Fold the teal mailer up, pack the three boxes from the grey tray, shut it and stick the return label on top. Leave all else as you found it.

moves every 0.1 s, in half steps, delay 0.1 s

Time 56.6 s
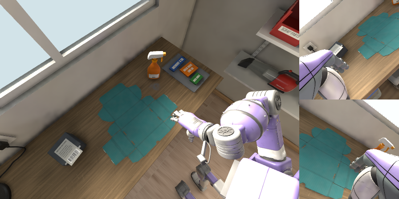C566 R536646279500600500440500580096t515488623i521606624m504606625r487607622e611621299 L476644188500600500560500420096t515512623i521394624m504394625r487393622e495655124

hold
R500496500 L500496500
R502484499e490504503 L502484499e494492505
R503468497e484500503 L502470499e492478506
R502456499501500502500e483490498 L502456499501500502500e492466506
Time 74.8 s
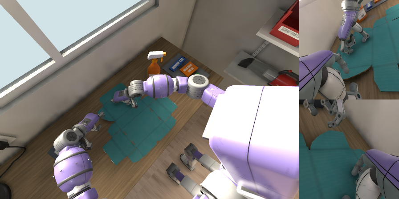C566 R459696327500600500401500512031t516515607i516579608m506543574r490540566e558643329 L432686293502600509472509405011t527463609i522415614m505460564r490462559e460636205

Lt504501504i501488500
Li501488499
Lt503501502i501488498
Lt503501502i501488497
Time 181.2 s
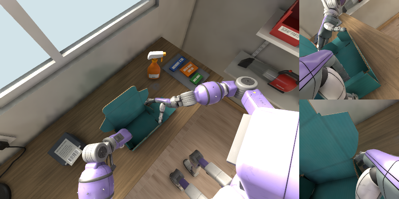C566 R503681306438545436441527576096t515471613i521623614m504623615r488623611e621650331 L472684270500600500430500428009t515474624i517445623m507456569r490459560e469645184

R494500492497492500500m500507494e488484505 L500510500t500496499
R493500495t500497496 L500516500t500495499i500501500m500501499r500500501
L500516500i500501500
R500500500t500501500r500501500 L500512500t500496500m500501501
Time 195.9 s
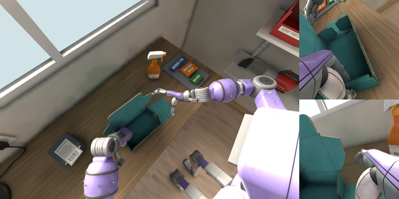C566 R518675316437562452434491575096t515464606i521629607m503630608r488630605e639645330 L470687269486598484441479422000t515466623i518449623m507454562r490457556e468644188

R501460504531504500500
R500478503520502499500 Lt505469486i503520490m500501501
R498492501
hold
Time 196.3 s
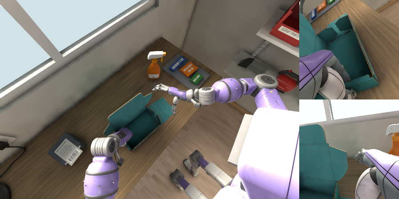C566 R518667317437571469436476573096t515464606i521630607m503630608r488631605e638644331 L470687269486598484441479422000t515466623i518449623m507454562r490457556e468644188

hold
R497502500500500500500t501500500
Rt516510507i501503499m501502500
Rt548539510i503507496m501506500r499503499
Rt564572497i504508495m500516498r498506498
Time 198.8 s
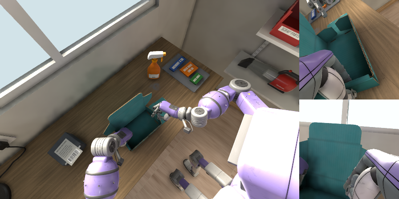C566 R504667295437577492438457566000t521544580i517548625m506543575r490540566e604656328 L470687269486598484441479422000t515467623i518449623m507454562r490457556e468644188

R446502415528504500500e378518450
R447502414530504499500e381512440
R447502414530506499500e386504434
R448502416528504500500e395498426
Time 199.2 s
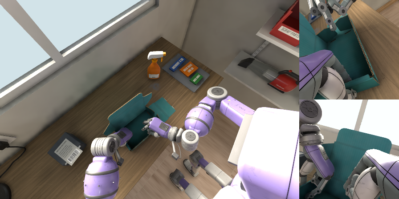C566 R493667280438578509440446558000t521544580i517548625m506543575r490540566e584659320 L470687269486598484441479422000t515467623i518449623m507454562r490457556e468644188

R447506420527504498500
R447524435523504499500e438520422
R450542455517502499500e471540430 Lt507469486i503519490
R468534477e491532458
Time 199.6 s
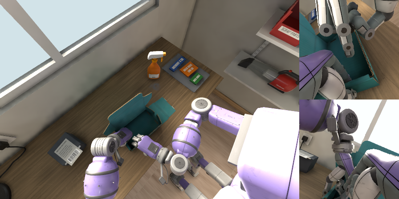C566 R482669264439575526441435549000t521544580i517548625m506543575r490540566e565660303 L470687269486598484441479422000t515467623i518449623m507454562r490457556e468644188

Re499514486
R498502501
hold
R498502501500500500500
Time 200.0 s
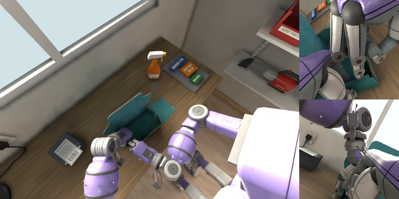C566 R478674261440574529441434546000t521544580i517548625m506543575r490540566e564664298 L470687269486598484441479422000t515467623i517449623m507454562r490457556e468644188

R500508500
R499514498e508518491
R500516500e514524489
R500516500e512522490
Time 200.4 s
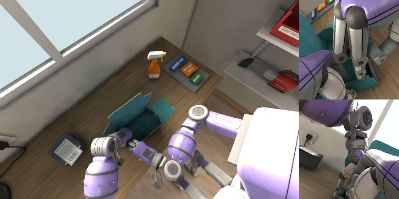C566 R478676261440574529441434546000t521544580i517548625m506543575r490540566e565667297 L470687269486598484441479422000t515467623i517449623m507454562r490457556e468644188

R498516501
R498518501i500499500
R498518501
R497518503
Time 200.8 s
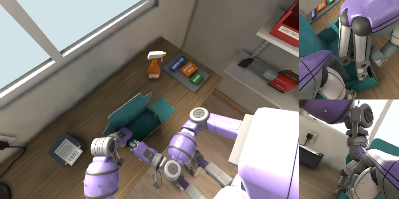C566 R478677261439573529442433546000t521544580i517551625m506543575r490540566e567669296 L470687269486598484441479422000t515467623i517449623m507454562r490457556e468644188

Ri501496499
hold
Ri501495498
Ri501494498
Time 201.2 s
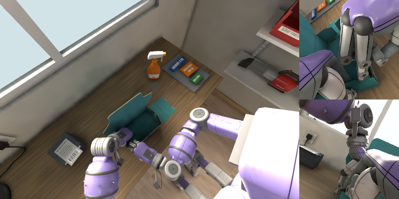C566 R478677261438573529442433546000t521544580i517551626m506543575r490540566e567669296 L470687269486598484441479422000t515467623i517449623m507454562r490457556e468644188

hold
R497520503i501493498
R497522503i501494498e509516492
R497524503i501492497e514522489
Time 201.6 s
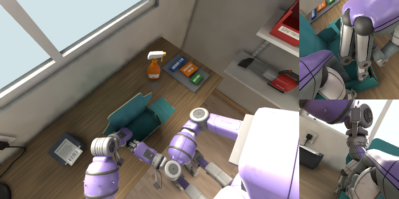C566 R478677261438573529442433546000t521544580i517551626m506543575r490540566e567669296 L470687269486598484441479422000t515467623i517449623m507454562r490457556e468644188

Re512520490
R494524502i501491497
hold
hold
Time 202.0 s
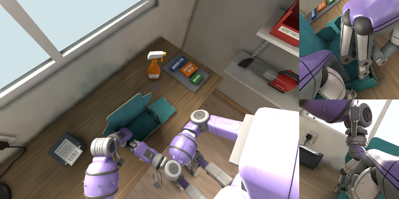C566 R478677261438573529443432546000t521544580i517550625m506543575r490540566e568673294 L470687269486598484441479422000t515467623i517449623m507455562r490457556e468644188

Lt507474489i503514494
Ri501491497 Lt507477491i502510496
Lt506480493i499508496
Ri502490496 Lt505483494i497508496
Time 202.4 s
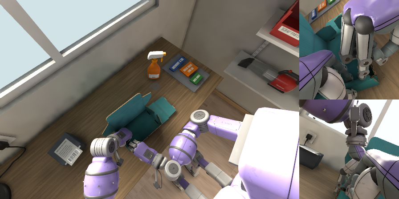C566 R478678261438573529443432546000t521544580i517550625m506543575r490540566e568673294 L469687269486598484442479422000t516467623i520448624m507455562r490457556e468644188

Lt506484495i499506498
Ri502488496 Lt506485496i500504499
Ri502489496 Lt506486496i500503499
Lt506486496
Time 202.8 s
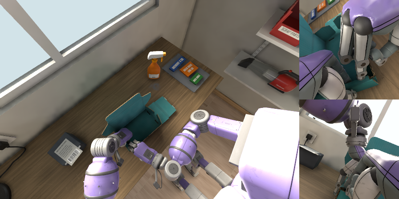C566 R478678261438573530443432546000t521544580i517551625m506543575r490540566e568673294 L470688269486598484441479422001t515468624i517447624m507455562r490457556e468644188

Ri502487495 Lt505487496
Li500502499
Ri502486495 Lt505485495i500504498
Lt506479493i502510496
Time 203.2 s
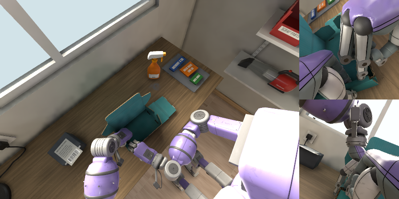C566 R478678261438573529443432546000t521544580i517550625m506543575r490540566e568673294 L470688269486598484441479422002t515468624i517447623m507455562r490457556e468644188

Lt506478492i502511496
hold
hold
hold
R497510500
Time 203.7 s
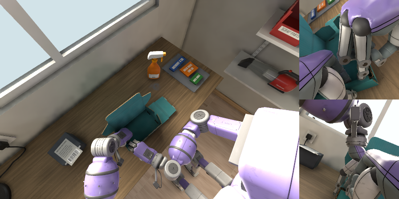C566 R478678261438573530443432546000t521544580i517549625m506543575r490540566e568673294 L470688269486598484441479422001t515467624i517448624m507455562r490457556e468644188

R498500501
R499490498
R503482495i502490495
R520484481i501494497 L501508502
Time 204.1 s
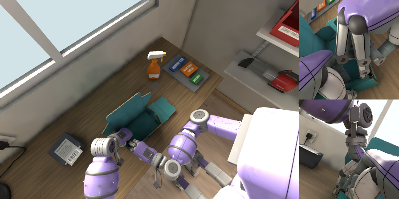C566 R478676261439574529441434546000t521543581i518542622m506543575r490540566e568672294 L470688269486598484441479422001t515467624i517448624m507455562r490457556e468644188

R537498467i500502501
R536524468i499504502e518532475
R523542478i498505502e525538477
R511534491i499502501e518524488
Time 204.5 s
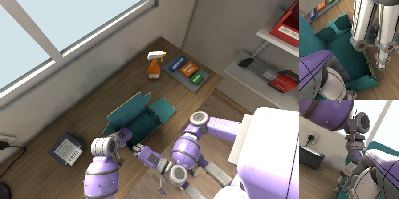C566 R484676255439574529441434546000t520543581i519543623m506543575r490540566e569675291 L470688269486598484441479422001t515467624i517448624m507455562r490457556e468644188

Ri499502501
Ri499502501
hold
hold
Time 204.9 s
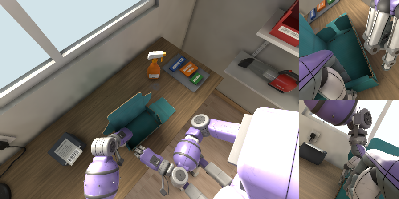C566 R485680254439574529441434546000t521544580i517547624m506543575r490540566e572678290 L470688269486598484441479422001t515467624i517448624m507454562r490457556e468644188

Re486480511
Re472460526
Re466448528
R500502500e466446525
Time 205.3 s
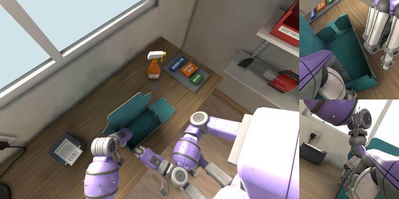C566 R485681254439574529441433546000t521544580i517548624m506543575r490540566e567672294 L470688269486598484441479422001t515467624i517448624m507454562r490457556e468644188

Re468448518
hold
hold
hold
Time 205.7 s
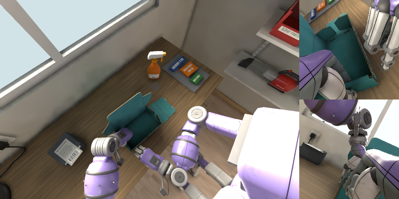C566 R485681254439574529441434546000t521544580i517548624m506543575r490540566e563665296 L470688269486598484441479422001t515467624i517448624m507454562r490457556e468644188

hold
R494484499
R490470500500502500500e501508492
R480466511e505516491
R474470522e507514496
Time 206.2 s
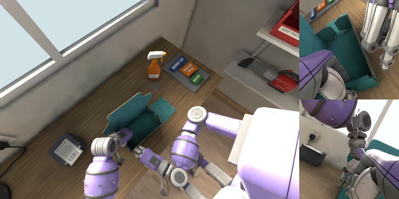C566 R484677254440574529441434547000t521544580i517548624m506543575r490540566e563665295 L470688269486598484441479422001t515467624i517448624m507454562r490457556e468644188

R467484530
R469498531
R478506523
R490510510
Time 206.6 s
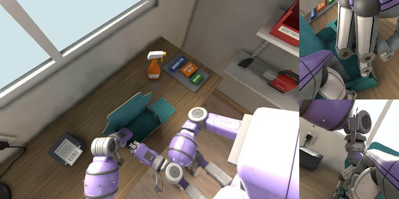C566 R478674260440574530442434547000t521544580i517548624m506543575r490540566e564667296 L470688269486598484441479422001t515467624i517448624m507454562r490457556e468644188

R495508504
R498504501
hold
hold
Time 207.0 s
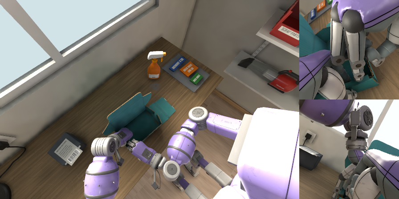C566 R477675261440574530442434547000t521544580i517548624m506543575r490540566e565667296 L470688269486598484441479422001t515467624i517448624m507454562r490457556e468644188

R500508500
R498514501
R497518500
R496516501e509514492
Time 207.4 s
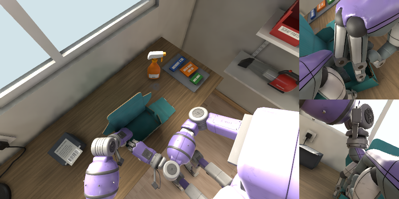C566 R477677261440574530442434547000t521544580i517548624m506543575r490540566e565668296 L470688269486598484441479422001t515467624i517448624m507454562r490457556e468644188

R496518501e512520490
R497520503e511520491
R495522504e509514495
R494524505
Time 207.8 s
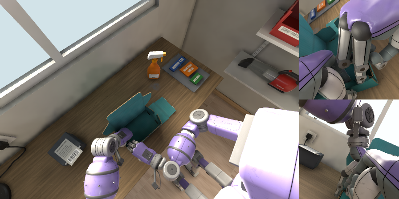C566 R477677260439573530442433546000t521544580i517551625m506543575r490540566e567671294 L470688269486598484441479422001t515467624i517448624m507455562r490457556e468644188

hold
hold
hold
R498514507
R501508507
